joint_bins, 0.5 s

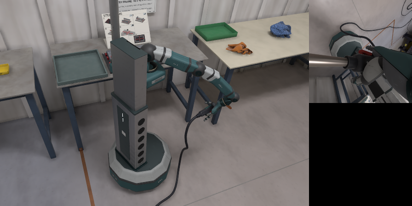R joints 46 100 32 96 68, 397 -294 755, -12 92 -37, -70 -34 -63, 79, tips 12 13 124, 28 142 99, 7 71 118. Torso joints 734. Base. Camera -841 -1011 2044, 51 53 -68, 75 -66 5

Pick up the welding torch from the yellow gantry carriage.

128 128 127 128 128 170 128 128 128 128 128 128 128 128 128 88 128 128 128
